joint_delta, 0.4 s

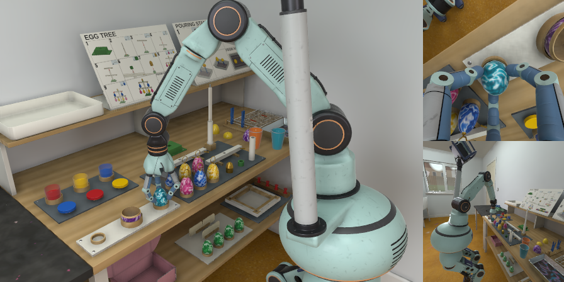R joints -31 31 110 -11 31 10, 367 243 43, 0 0 -100, 87 50 0, 39, tips 0 -26 146, 26 14 146, -24 14 145. Torso joints 210. Base. Camera -432 883 679, 62 -68 -41, -74 -67 0

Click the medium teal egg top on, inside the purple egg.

R497482499505519497485t500506498i492496498m508498498 B500500500
